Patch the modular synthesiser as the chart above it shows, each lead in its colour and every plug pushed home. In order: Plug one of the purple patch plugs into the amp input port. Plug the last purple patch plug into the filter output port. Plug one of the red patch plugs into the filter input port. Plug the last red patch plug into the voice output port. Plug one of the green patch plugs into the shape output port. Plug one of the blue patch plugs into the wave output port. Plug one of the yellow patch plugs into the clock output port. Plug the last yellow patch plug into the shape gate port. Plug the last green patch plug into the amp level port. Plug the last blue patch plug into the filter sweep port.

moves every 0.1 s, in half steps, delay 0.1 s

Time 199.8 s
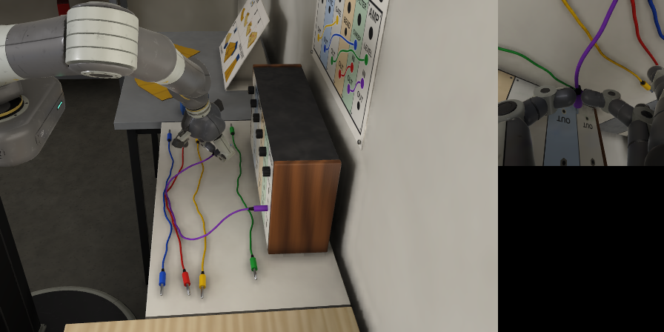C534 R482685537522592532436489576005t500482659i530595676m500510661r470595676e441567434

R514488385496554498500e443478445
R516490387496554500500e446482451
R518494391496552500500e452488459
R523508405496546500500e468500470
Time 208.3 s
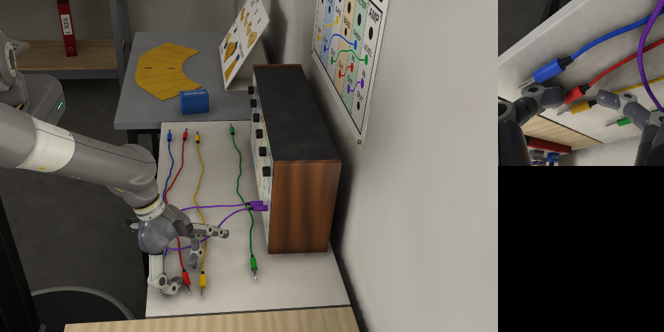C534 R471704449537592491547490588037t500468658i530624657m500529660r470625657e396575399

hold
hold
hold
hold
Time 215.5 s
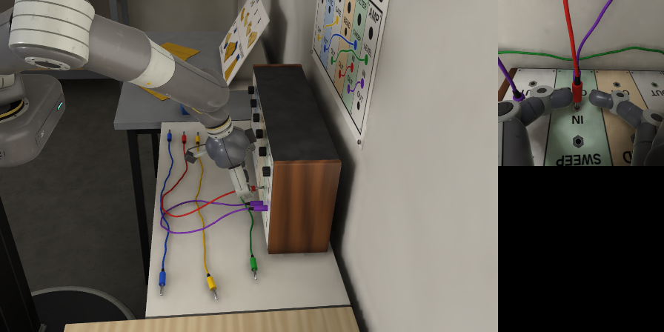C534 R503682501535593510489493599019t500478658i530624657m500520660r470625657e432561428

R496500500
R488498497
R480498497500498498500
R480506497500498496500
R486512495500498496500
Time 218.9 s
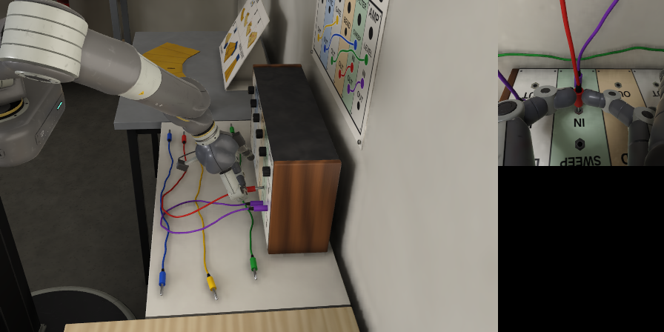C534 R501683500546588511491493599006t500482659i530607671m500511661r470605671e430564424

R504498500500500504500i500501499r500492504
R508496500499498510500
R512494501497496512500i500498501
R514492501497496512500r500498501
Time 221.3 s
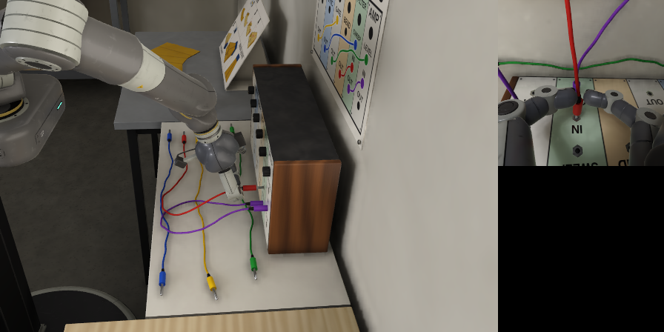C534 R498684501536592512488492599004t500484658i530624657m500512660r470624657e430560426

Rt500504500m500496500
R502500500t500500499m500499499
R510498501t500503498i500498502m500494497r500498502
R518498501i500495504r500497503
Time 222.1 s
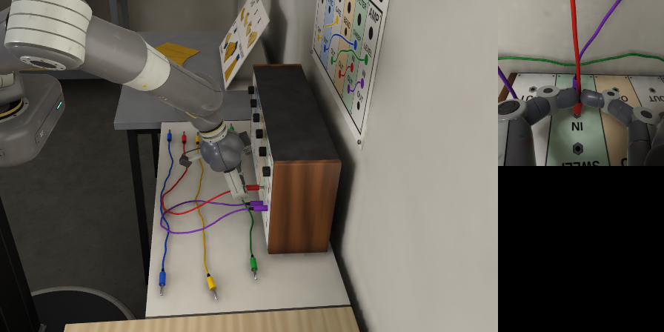C534 R501683501536593512488492599001t500485658i530619662m500509660r470620661e432560427

R530498504i500494504m500491495
Ri500496503m500490495r500495503
Rt500507496i500496503m500489494r500495503
Rr500495503
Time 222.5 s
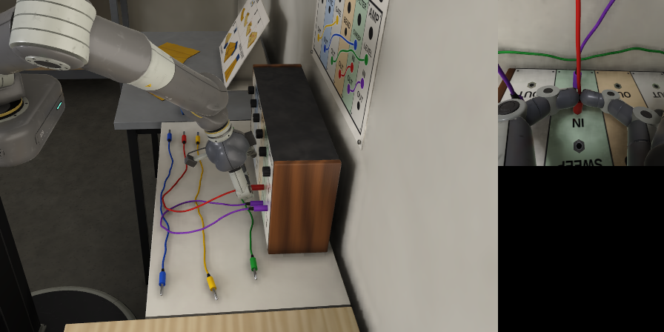C534 R504683501536593512488492599001t500485658i530612667m500509660r470613666e433561428

Ri500497502r500497502
R508498500t500501498i500502498m500496496r500502499
R504498500t500490499i500510493m500511499r500510493
R498496500t500482500i500515489m500521500r500513490
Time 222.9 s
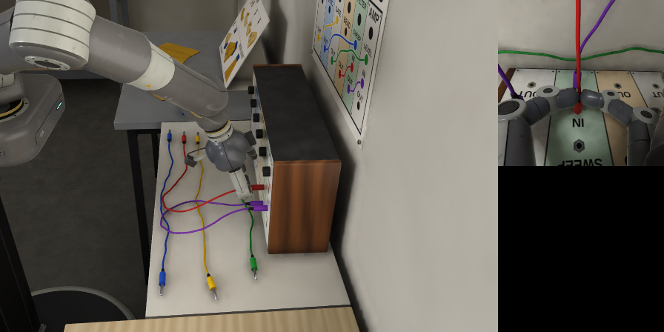C534 R504683501536592512488492599003t500484657i530612666m500510658r470613666e433561428

R492492498t500481501m500523501r500511491
R480480497m500515501
R470466498t500494501
R462450506500496500500i500501499e464462494
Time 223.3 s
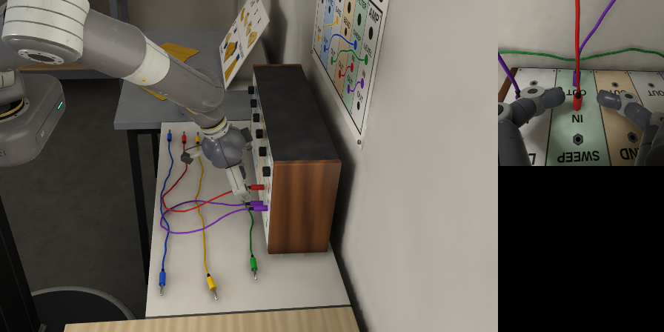C534 R500679501537592512488492599042t500466658i530624658m500531660r470624657e429556427

R455446524500490500500e466460500
R449470559500480500500t500501500e495476514
R445498591500472502500t500500499e527498527
R446514607502466502500e544512536
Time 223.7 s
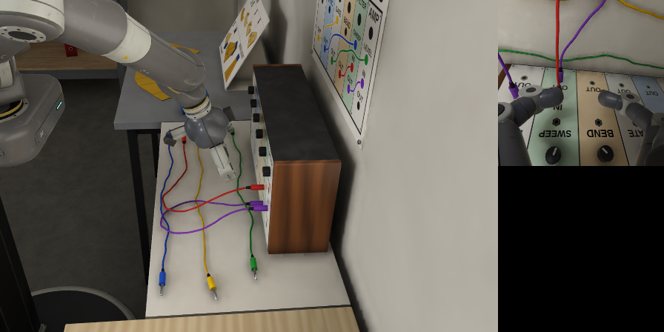C534 R489672513535592517474492596042t500466658i530624657m500532660r470624657e427551430

R448518609502466502500e552518541
R448516607502466500500e554520547
R446516607502464500500e553522553
R446518607502466502500e555524559
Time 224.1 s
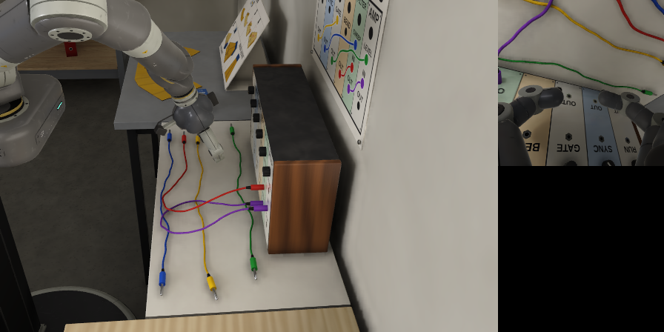C534 R477676538528592526449492586043t500466657i530625657m500532660r470624657e439555441

R448516607502466502500e553526565
R448516607502466502500e550528569
R446516607502466500500e548528575
R448516607502466500500e546530581
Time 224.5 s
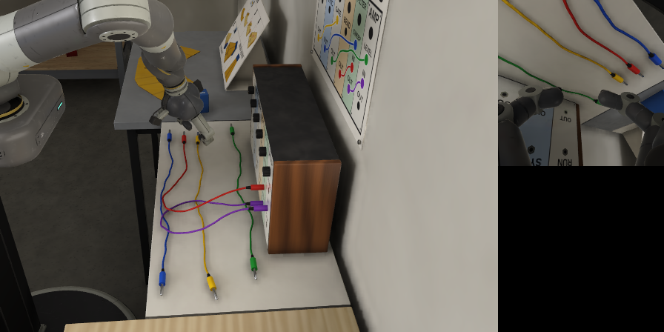C534 R465679562520592533428491569043t500466657i530625657m500532660r470624657e451561457

R448518605502466502500
R453520600502468502500
R459522588502472500500
R479532551502482500500
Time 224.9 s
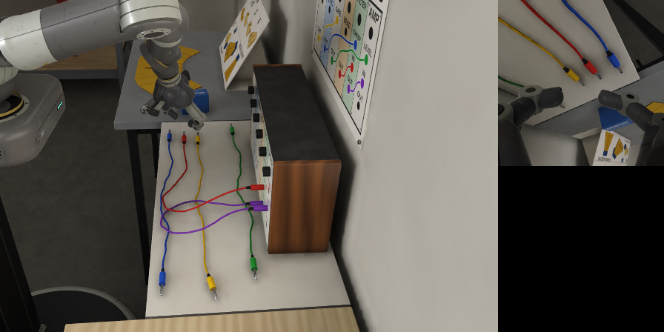C534 R454684584511592537414490550043t500466657i530625657m500532660r470624657e459566477

R499538516
R506524500
hold
hold
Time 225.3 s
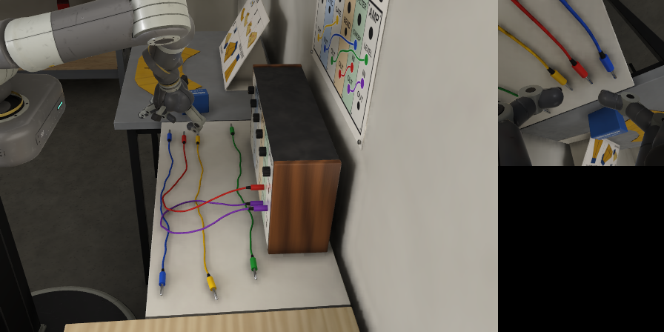C534 R454690587509592538413489547043t500466657i530625657m500532660r470624657e461571479

hold
hold
R504518502500510500500t500503500m500497500e508524502
R506536504500522500500i500499501m500497499r500499501
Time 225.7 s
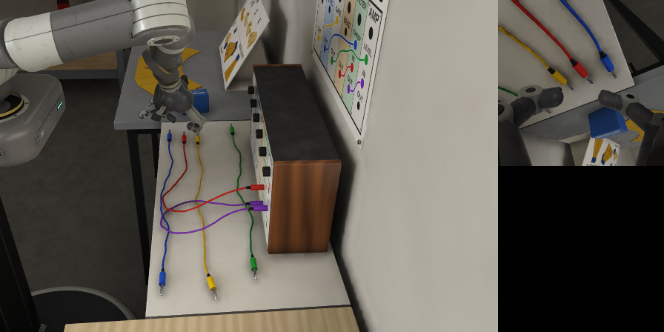C534 R455691587510592537414489550042t500466657i530625657m500532660r470624657e461573479

R506546504500524500500i500500499m500497500r500501500
R504550504500520500500t500503500i500499501m500496499r500499501
R502544502500512500500t500499501i500501499m500500501r500501500
R500534500t500500501
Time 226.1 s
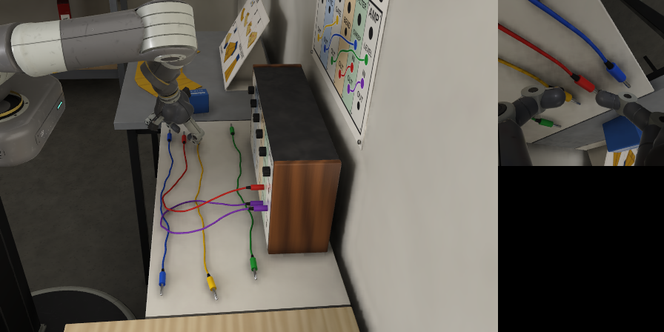C534 R456702588515592535422489562035t500469658i530624657m500528659r470624657e464582483

R500520498m500501501
hold
hold
Rt500500499r500502498
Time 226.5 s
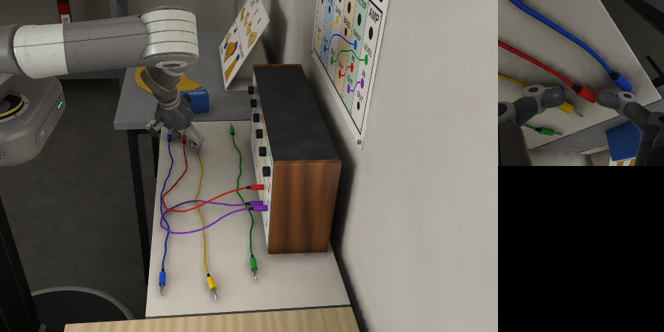C534 R456704588516592535422489562037t500469658i530625657m500529660r470623659e464584484

hold
Rt500506500m500495500r500502498
Rt500505500
Rm500495500r500502498
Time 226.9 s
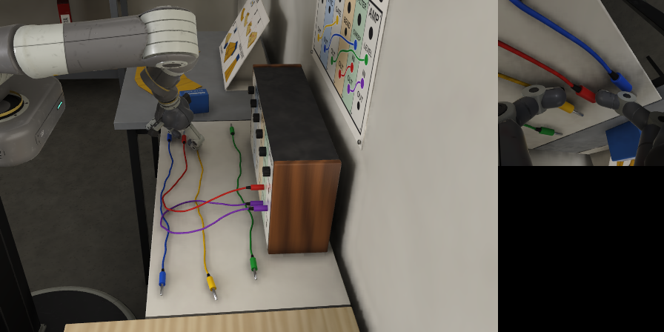C534 R456704587516592535422489562031t500472658i530625657m500526660r470623659e464584484

Rt500503500m500495500
Rt500503500m500495500
Rm500495500
Rt500504500m500495500
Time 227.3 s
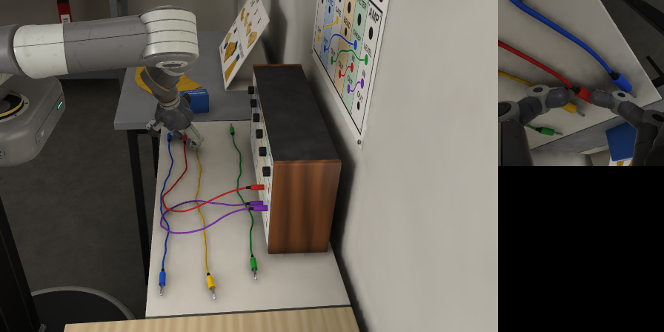C534 R456704587516592535422489562022t500475658i530625657m500520660r470622660e464584484

Rt500504500m500495500
Rt500504500m500495500
Rt500504500m500495500
Rt500504500m500495500
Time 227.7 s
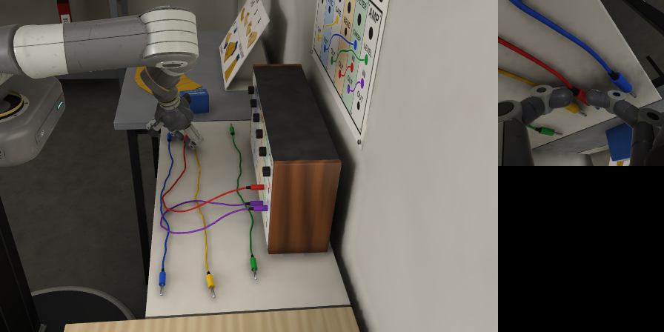C534 R456704587516592535422489562013t500478659i530625657m500515660r470622660e464584484

Rt500505500m500495500
Rt500505499m500495500
Rt500500499m500499499
Rt500505496i500497502m500491495r500501499
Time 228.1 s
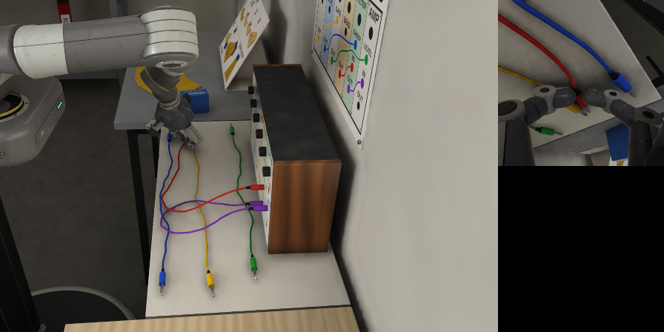C534 R456704587516592535422489562008t500481659i530625657m500512661r470622660e464584484

Rt500511493i500493506m500483489r500498502
Rt500516491i500493506m500476485r500494505
Ri500492506m500477485r500492506
Ri500492506m500477485r500492506
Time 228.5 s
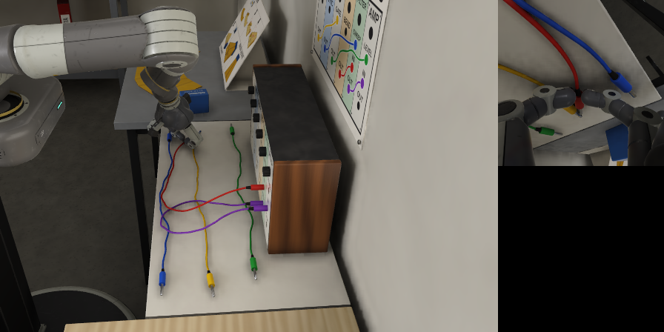C534 R456704587516592535422489562006t500481659i530617663m500510660r470616665e464584484

Rt500517490i500492506m500477485r500494504
Rt500518489i500492505m500477485r500498501
Ri500492505
Ri500492505r500502498
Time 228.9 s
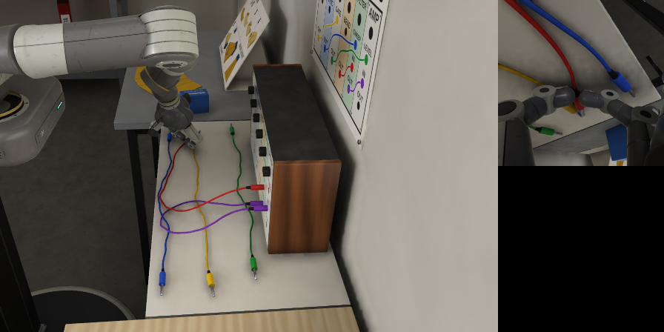C534 R456704587516592535422489562000t500482660i530607670m500503655r470604673e464584484

Rt500517489i500492505m500484492
Ri500492504
Ri500494503
R500498502t500515490i500495502m500483490
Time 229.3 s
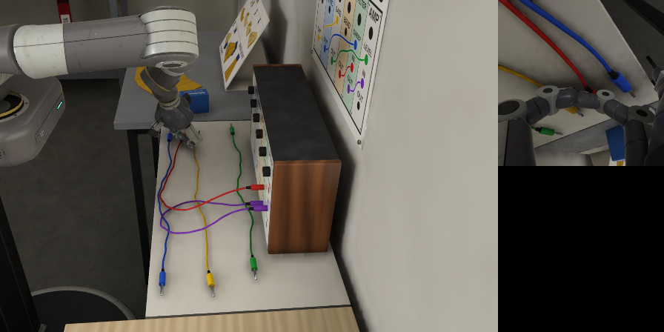C534 R456704587516592535422489562000t500485658i530598675m500502656r470602674e464584484

R500482500t500516490i500496502r500506496
R500466500m500483490
R500474500t500515490m500484490
Rt500512492i500493503m500488493r500501499
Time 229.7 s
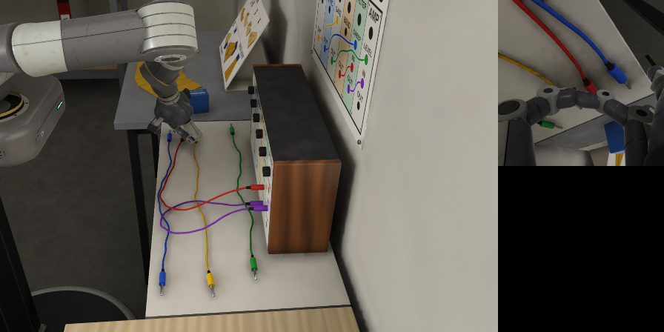C534 R456699588516592536422489562000t500485659i530595676m500502656r470603674e464580483

R500502500t500508494i500491504m500494497r500498501
R500496500t500505496i500493503m500497499r500501500
R500482500t500499497i500506497m500505501r500510494
R500468500t500488499i500524488m500520503r500518488
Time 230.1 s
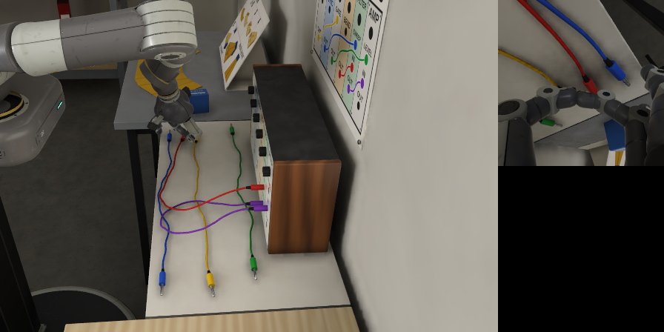C534 R456697588516592535422489562000t500484658i530588679m500504656r470602674e463578483

R500460500t500480500i500534480m500527504r500520485
R500458500t500481502m500526503
R500462498i500516487r500511491
R500466500m500507501
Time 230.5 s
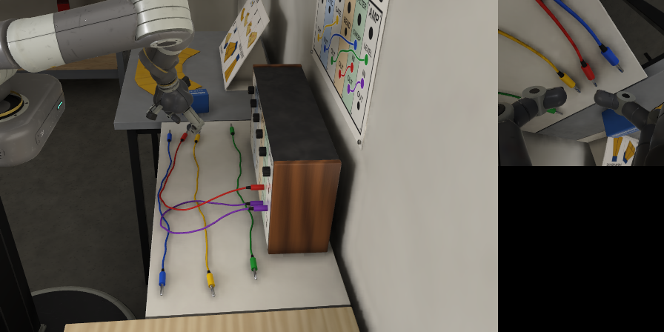C534 R456689587516592536422489562042t500466659i530622660m500532660r470617664e461571481

R500480500t500498500m500501500r500507494
Ri500503497
Rt500501499i500503497r500505496
Ri500503497r500504496
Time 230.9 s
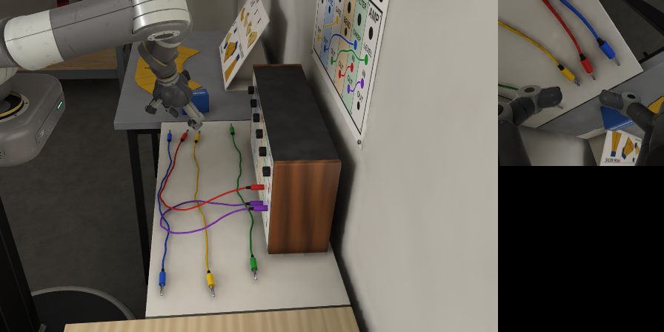C534 R456686588516592535422489562045t500464658i530620661m500533660r470622659e460569481

R500502500t500502499i500505496m500496500r500503497
R496516504500498500500t500503500m500495500r500501499e506518504
R494532508t500505500m500495500e512532509
R493540510500498500500t500506500m500495500
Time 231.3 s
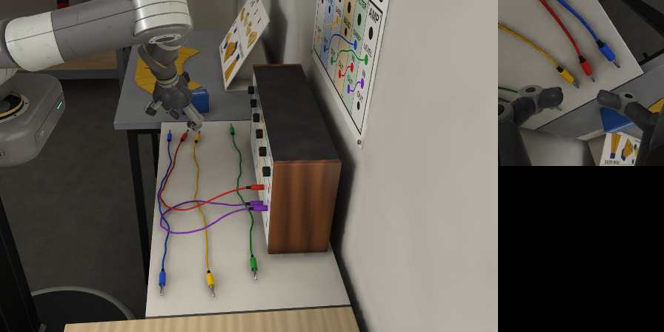C534 R455690588515592535422489562038t500467658i530622659m500529660r470625657e462573482

R493542510500496498500t500505500m500495500
R494542508t500504500m500495500
R494542504500498500500t500503500m500495500
R496540502t500503500m500495500
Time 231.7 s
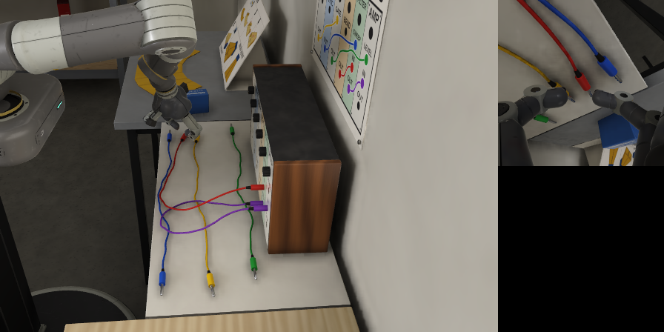C534 R454699590515592536420490560028t500472658i530623659m500523660r470625657e464580486

R500534500t500503500m500495500
R500518500t500504500m500495500
R498506500t500504500m500495500
Rt500504500m500495500
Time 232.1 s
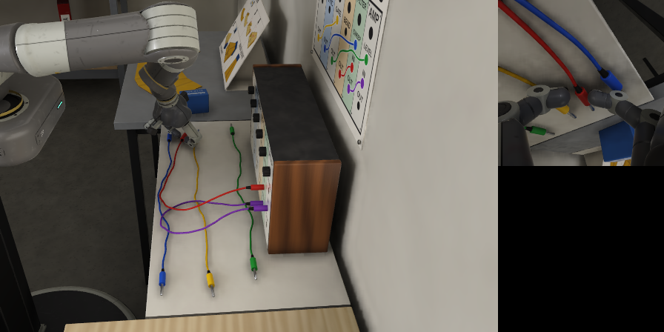C534 R454704590515592536420490560018t500475658i530623659m500517660r470625657e464583487

R500500500t500505499m500495500
Rt500505499m500495500
Rt500505499m500495500
Rt500504500m500495500
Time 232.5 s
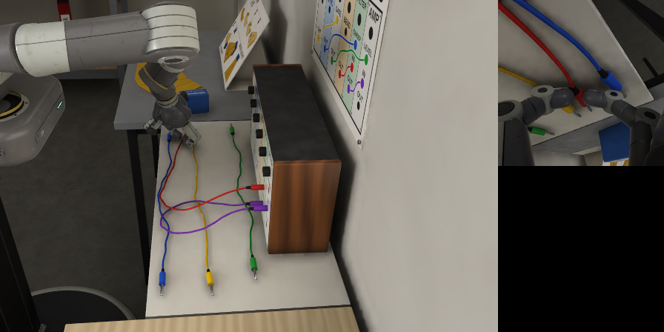C534 R454704590515592536420490560009t500480658i530623659m500512660r470625657e464583487

Rt500502499m500495498
Rt500508496i500498501m500486492r500495504
Rt500514492i500494505m500479486r500493506
Rt500516491i500492507m500477485r500493506
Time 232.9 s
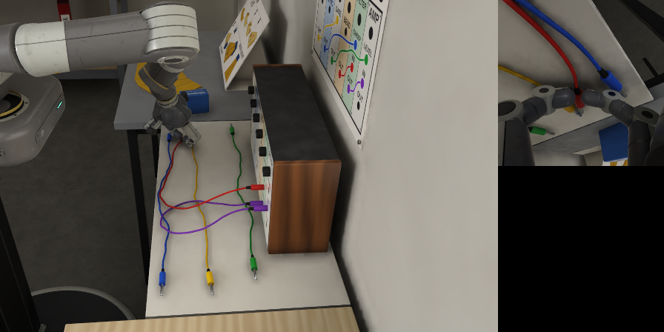C534 R454704590515592536420490560006t500480659i530618663m500510660r470621660e464583487

Ri500493505r500492506
Rt500517490i500494504m500478486r500492506
Rt500518489i500495503m500478487r500492506
Rt500519488i500493504r500492505
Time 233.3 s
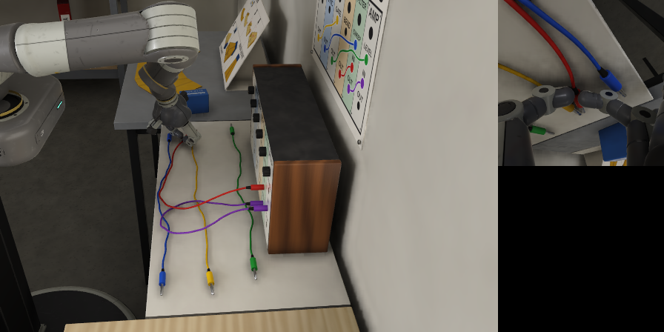C534 R454704590515592536420490560000t500484658i530610669m500502655r470612667e464583487

Rt500515491i500493504m500484491r500492505
R500492500i500492504r500492505
R500472500i500493504m500484491r500492504
R500468500t500515491i500494503m500483491r500494503
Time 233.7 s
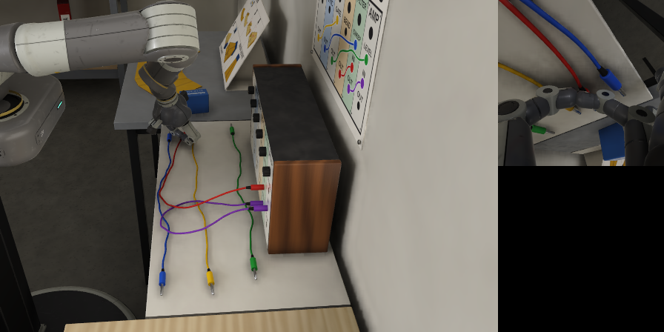C534 R454701590515592536421490560000t500485658i530601673m500502656r470602673e464581487

R500482500i500494503m500483490e498492492
Rt500514491i500495502m500485491r500494503
Rt500510493i500491504m500491495r500491504
R500498500t500508495i500492503m500494497
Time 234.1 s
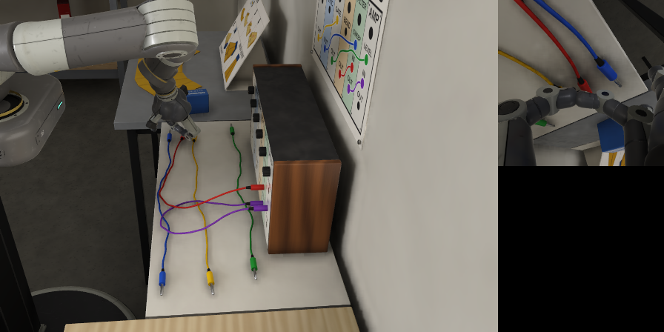C534 R454699590515592536420490560000t500485659i530594677m500502656r470595676e464580486

R498484500t500502496i500502499m500502499r500503498
R500468500t500490499i500519490m500518503r500517491
R500460500t500480501i500523487m500526504r500522488
R500458500t500480502i500522487m500528504r500522487
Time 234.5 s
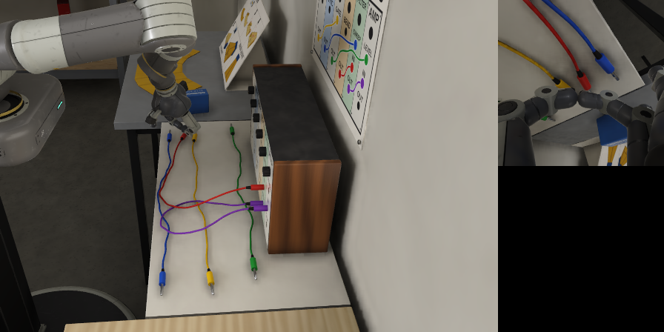C534 R454693590515592536421490560015t500478658i530606671m500516658r470606671e462575485

R500462500i500519487r500517488
R500466500t500494501m500508501r500512490
R500480500m500502500
R500492500t500500499i500503497
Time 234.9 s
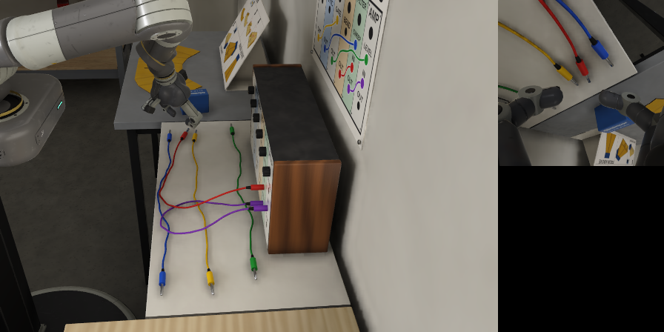C534 R454686590515592536420490560045t500465659i530622659m500533660r470623658e461569484

Rt500501499
Rm500499500
R500504500i500502498m500497500
R500522504500510500500t500503500m500495500e510528507
